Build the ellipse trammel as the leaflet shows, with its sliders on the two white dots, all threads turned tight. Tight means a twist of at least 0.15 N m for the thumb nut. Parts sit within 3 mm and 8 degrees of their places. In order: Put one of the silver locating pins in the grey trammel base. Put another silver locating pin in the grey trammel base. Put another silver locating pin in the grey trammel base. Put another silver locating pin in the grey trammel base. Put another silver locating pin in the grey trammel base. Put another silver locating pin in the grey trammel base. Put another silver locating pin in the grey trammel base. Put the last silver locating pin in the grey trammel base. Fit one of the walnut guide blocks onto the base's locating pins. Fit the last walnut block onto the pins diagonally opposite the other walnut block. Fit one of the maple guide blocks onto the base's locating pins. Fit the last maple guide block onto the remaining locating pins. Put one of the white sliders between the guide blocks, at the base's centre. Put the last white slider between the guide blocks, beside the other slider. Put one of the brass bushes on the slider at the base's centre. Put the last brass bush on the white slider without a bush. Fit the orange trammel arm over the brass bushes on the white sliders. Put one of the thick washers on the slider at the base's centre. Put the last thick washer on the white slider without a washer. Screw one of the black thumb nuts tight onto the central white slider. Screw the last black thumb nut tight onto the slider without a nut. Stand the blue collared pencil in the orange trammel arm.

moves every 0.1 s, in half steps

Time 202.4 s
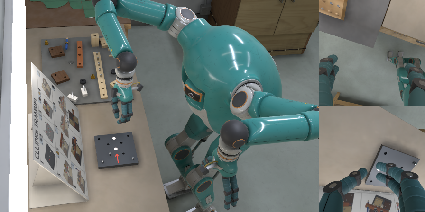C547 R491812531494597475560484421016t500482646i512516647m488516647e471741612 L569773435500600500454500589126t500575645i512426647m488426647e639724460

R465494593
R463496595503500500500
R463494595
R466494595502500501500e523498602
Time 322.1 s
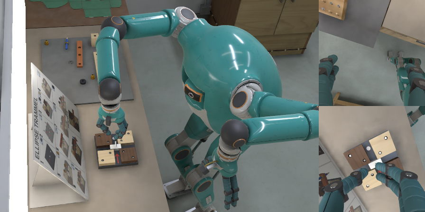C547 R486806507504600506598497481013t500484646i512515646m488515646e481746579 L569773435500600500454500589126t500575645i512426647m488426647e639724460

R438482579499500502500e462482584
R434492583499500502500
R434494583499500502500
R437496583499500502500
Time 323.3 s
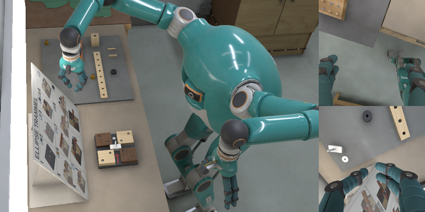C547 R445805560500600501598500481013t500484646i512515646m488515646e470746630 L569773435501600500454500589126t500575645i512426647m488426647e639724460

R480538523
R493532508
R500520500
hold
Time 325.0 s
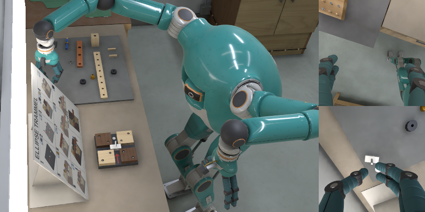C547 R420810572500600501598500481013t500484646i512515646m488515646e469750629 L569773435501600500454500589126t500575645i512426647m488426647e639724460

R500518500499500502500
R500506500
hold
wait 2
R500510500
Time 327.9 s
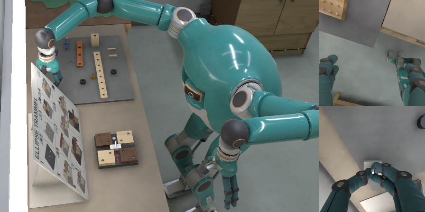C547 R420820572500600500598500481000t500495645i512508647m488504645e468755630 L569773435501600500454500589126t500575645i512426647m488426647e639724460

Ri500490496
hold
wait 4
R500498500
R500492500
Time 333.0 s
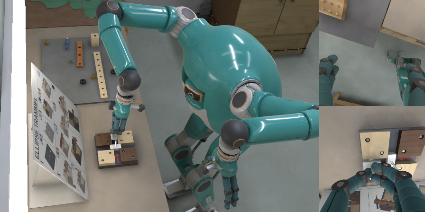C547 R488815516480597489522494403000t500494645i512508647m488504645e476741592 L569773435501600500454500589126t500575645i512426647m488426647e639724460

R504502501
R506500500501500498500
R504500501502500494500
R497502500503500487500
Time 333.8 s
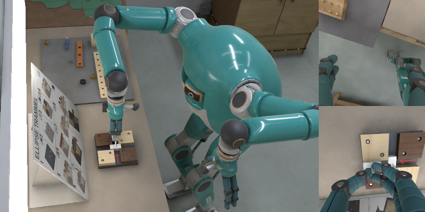C547 R488816516500600493521494402000t500494645i512508647m488504645e474746593 L569773435501600500454500589126t500575645i512426647m488426647e639724460

hold
R500500500
hold
hold
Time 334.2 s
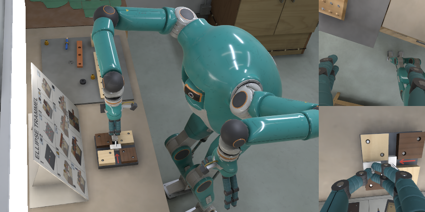C547 R487817516502600494521493402000t500494645i512508647m488504645e474747593 L569773435501600500454500589126t500575645i512426647m488426647e639724460

R496504499504500493500
R493510496506502487500
R494512498
R498508499t500504498i500491496
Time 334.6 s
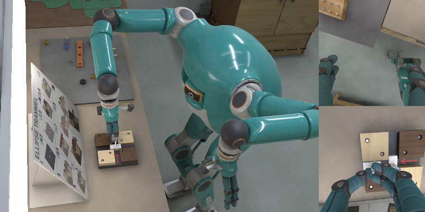C547 R486818516508600496519495402000t500494645i512508647m488504645e474750592 L569773435501600500454500589126t500575645i512426647m488426647e639724460

R500504500500500500500t500501500i500497499m500499500
Rt500499500i500501500m500501500
Rt500498500i500503500m500503500
Rt500497500i500503500m500504500
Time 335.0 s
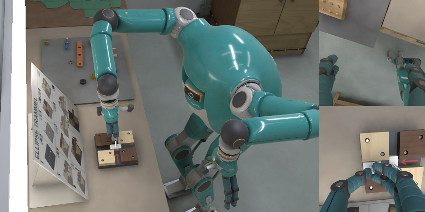C547 R486819516508600497519495402000t500492645i512510647m488506645e474750592 L569773435501600500454500589126t500575645i512426647m488426647e639724460

Rt500496500i500504500m500505500
Rt500491500i500507500m500508501
Rt500493500i500505500m500507501
Ri500503500
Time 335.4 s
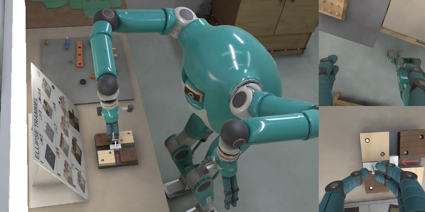C547 R486819516508600497519495402013t500484645i512516647m488513646e474750592 L569773435501600500454500589126t500575645i512426647m488426647e639724460

Rm500503501
hold
hold
R500484500t500498500i500502500m500503500
R499464502e503478503
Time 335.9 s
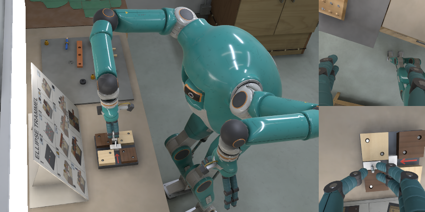C547 R486816516508600496519495402016t500483645i512517647m488516647e474750592 L569773435501600500454500589126t500575645i512426647m488426647e639724460

R497450510500502500500t500498500e504466514
R492446525502506501500
R483458554502508501500
R474476580502510501500
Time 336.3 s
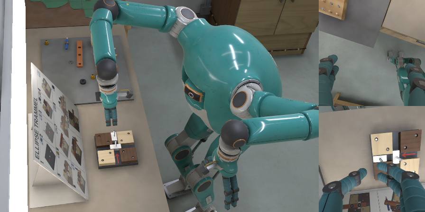C547 R484806524507600496515495401019t500482645i512518647m488518647e473743598 L569773435501600500454500589126t500575645i512426647m488426647e639724460

R469492595503510503500
R468500599503510503500e490488594
R469504597502512501500
R469504597502512501500
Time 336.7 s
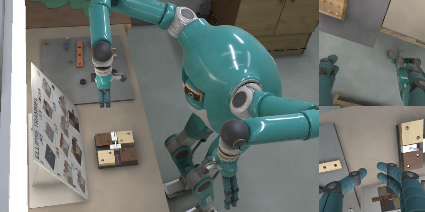C547 R477806546505600497506497400019t500482645i512518647m488518647e471741620 L569773435500600500454500589126t500575645i512426647m488426647e639724460

R466506598503510503500
R466506598503510503500e513500593
R469506597503512503500e520496591
R469504597503512503500
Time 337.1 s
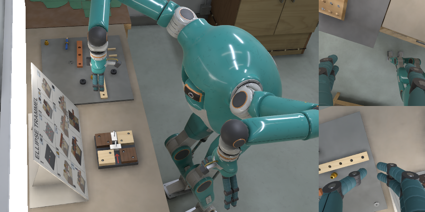C547 R469807568503600498498498400019t500482645i512518647m488518647e473741641 L569772435500600500454500589126t500575645i512426647m488426647e639724460

R468504596503512503500
R468506596503510503500
R470512593503510503500
R471518586503510503500
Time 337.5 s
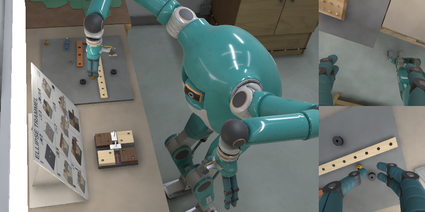C547 R463810589501600499490499401019t500482645i512518647m488518647e481743659 L569773435500600500454500589126t500575645i512426647m488426647e639724460

R477528567502510501500
R484538547502508501500
R492540525
R498534509
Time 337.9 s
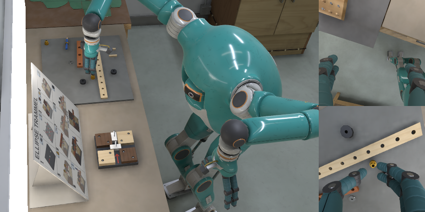C547 R460817598500600500485500401019t500481645i512518647m488518647e485746667 L569773435501600500454500589126t500575645i512426647m488426647e639724460

R500518500
hold
R500500500500502500500
R500500500
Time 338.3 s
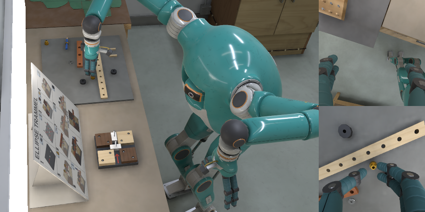C547 R460819598500600500485500401019t500481645i512518647m488518647e485747667 L569773435501600500454500589126t500575645i512426647m488426647e639724460

hold
hold
R500514500
R501526498
R501526498e495502493
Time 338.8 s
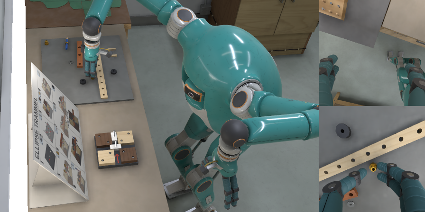C547 R460822597500600500484500401019t500481645i512518647m488518647e484747667 L569773435501600500454500589126t500575645i512426647m488426647e639724460

R500522500e497500495
R500512500e498502499
hold
hold
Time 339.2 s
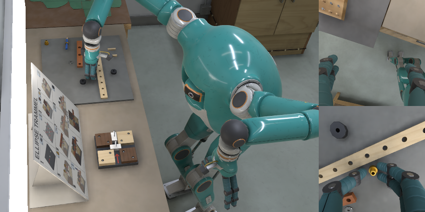C547 R460825597500600500484500401019t500481645i512518647m488518647e484748666 L569773435501600500454500589126t500575645i512426647m488426647e639724460

Rt500504500i500495500m500496500
Rt500505500i500494500m500495500
Rt500505500i500494500m500495500
Rt500505500i500494500m500495500
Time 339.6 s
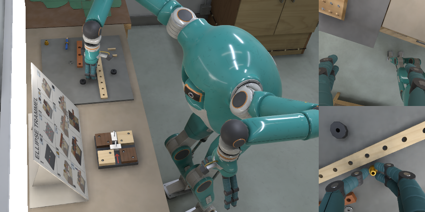C547 R460825597500600500484500401009t500486645i512512647m488513647e484748666 L569773435501600500454500589126t500575645i512426647m488426647e639724460

Rt500505500i500494500m500495500
Rt500505500i500494499m500495500
Rt500500499i500499499m500494500
Rt500503499i500497499m500498499
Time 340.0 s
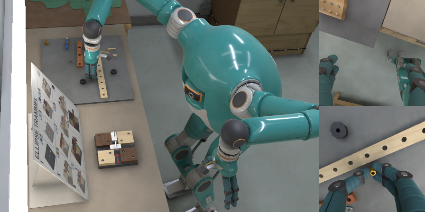C547 R460824597500600500484500401003t500488646i512509647m488509647e484748666 L569773435501600500454500589126t500575645i512426647m488426647e639724460

Rt500506497i500495498m500496498
Rt500505498m500498498
hold
hold
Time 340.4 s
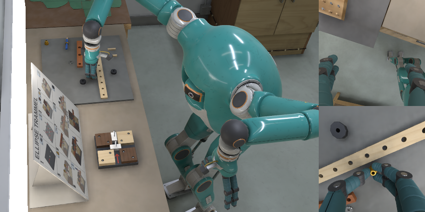C547 R460824597500600500484500401002t500489645i512508647m488509646e484748666 L569773435501600500454500589126t500575645i512426647m488426647e639724460

R499492502m500497499
R500480500
R501464493t500504499
R506454484
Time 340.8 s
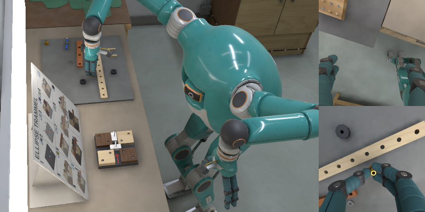C547 R460820597500600500484500401001t500490645i512508647m488509646e484747666 L569773435501600500454500589126t500575645i512426647m488426647e639724460

R514452459499500502500
R522456434497500500500
R528464416497500500500i500495498m500496498e470480440
R531472405497500500500t500505498e466482423
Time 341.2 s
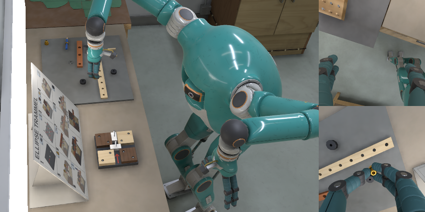C547 R465810581499600498484498401001t500490645i512508647m488509646e480743658 L569773435501600500454500589126t500575645i512426647m488426647e639724460

R535476401497500500500e468482417
R535480398494498500500
R533480400
R533480400496500499500
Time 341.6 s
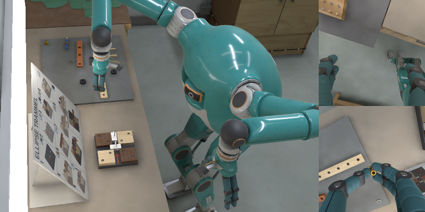C547 R473805559499600496485496401001t500490645i512508647m488509646e473740639 L569773435501600500454500589126t500575645i512426647m488426647e639724460

R533478400e490484407
R533478400496500502500e497484405
R535478401494500500500e503488408
R535480401494500500500e508490407
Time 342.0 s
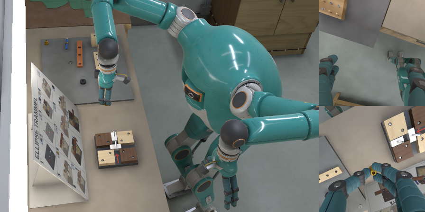C547 R480800536499600493485493401001t500490645i512508647m488509646e472737618 L569773435501600500454500589126t500575645i512426647m488426647e639724460

R533478400e515488405
R533480400494500500500
R534484402
R531494408496500502500
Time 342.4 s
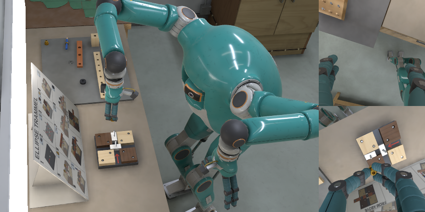C547 R487797514499600490485490402001t500490645i512508647m488509646e476736597 L569773435501600500454500589126t500575645i512426647m488426647e639724460

R525510424496500502500
R518526445e518514452
R509534471497500500500e508512475
R502530491
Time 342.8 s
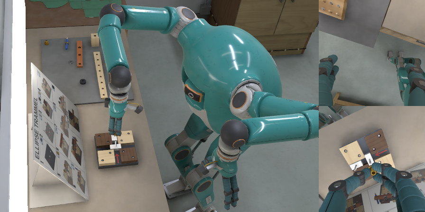C547 R491802504498599489485489402001t500490645i512508647m488509646e480739585 L569773435501600500454500589126t500575645i512426647m488426647e639724460

R500518500
hold
R500500500
hold
hold
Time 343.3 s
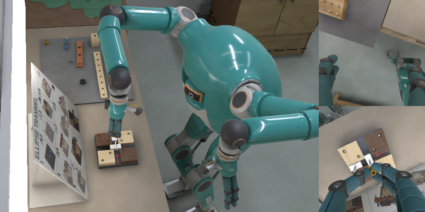C547 R491804504498599489485488402001t500490645i512508647m488509646e480740585 L569773435501600500454500589126t500575645i512426647m488426647e639724460

R497514503498500496500
R496526502501500493500
R496530502
R500526500
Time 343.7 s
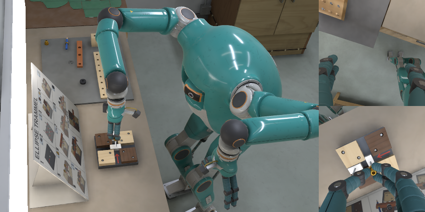C547 R490809504501599489484489402001t500490645i512508647m488509646e478743585 L569773435501600500454500589126t500575645i512426647m488426647e639724460

R500516500498500499500
R500506500
hold
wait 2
R500502500
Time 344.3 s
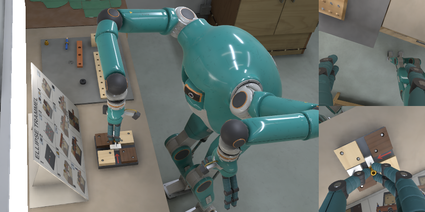C547 R490810504502599488484489402001t500490645i512508647m488509646e478745585 L569773435501600500454500589126t500575645i512426647m488426647e639724460

hold
R502504501
R502506501
R500508500
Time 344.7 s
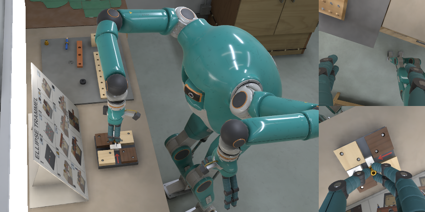C547 R490812505502599488484489402001t500490645i512508647m488509646e478745585 L569773435501600500454500589126t500575645i512426647m488426647e639724460

R498506499
hold
hold
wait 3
R502508501
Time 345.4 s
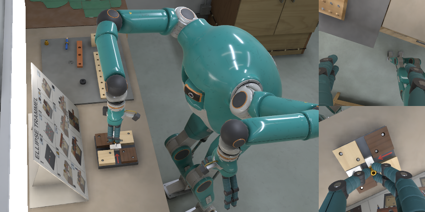C547 R490812504502599488484489402001t500490645i512508647m488509646e478746585 L569773435501600500454500589126t500575645i512426647m488426647e639724460

R502518501
R500522500
R501522498
R501520498
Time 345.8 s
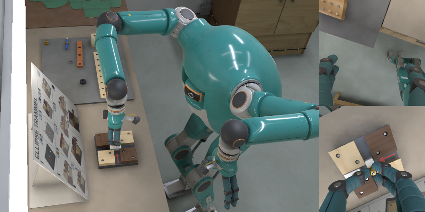C547 R491817504502599488484489402001t500490645i512508647m488509646e477748585 L569773435501600500454500589126t500575645i512426647m488426647e639724460

R501516498
R500512500
R500508500t500504498m500498499
R500504500t500501500i500498500m500499500
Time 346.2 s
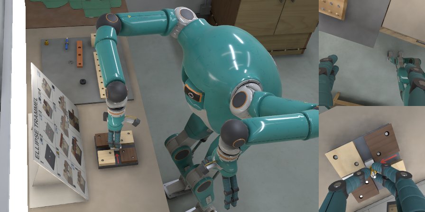C547 R491819504502599488484489402001t500490645i512508647m488509646e477749584 L569773435501600500454500589126t500575645i512426647m488426647e639724460

R500502500t500499500i500501500m500501500
Rt500497500i500502500m500502500
Rt500496500i500504500m500504500
Rt500495500i500505500m500505500
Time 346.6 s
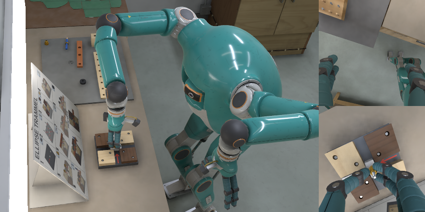C547 R491819504502599488484489402007t500487645i512510647m488512647e477750584 L569773435501600500454500589126t500575645i512426647m488426647e639724460

Rt500495500i500508500m500506500
Ri500506500m500504500
hold
Ri500501500
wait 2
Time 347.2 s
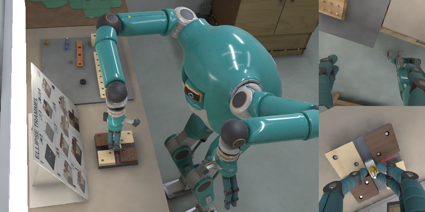C547 R491819504502599488484489402017t500483645i512517647m488517647e477750584 L569773435501600500454500589126t500575645i512426647m488426647e639724460

R500482500t500499500i500501500m500501500e503482503
R499464502
R494448510
R486444525502500501500
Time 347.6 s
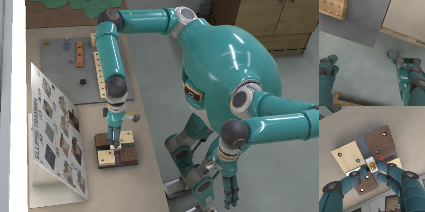C547 R490812505502599488484489402018t500482645i512517647m488517647e477745586 L569773435501600500454500589126t500575645i512426647m488426647e639724460

R470456551
R456472573503500500500
R447488586e477488583
R444496589503500500500e480492588
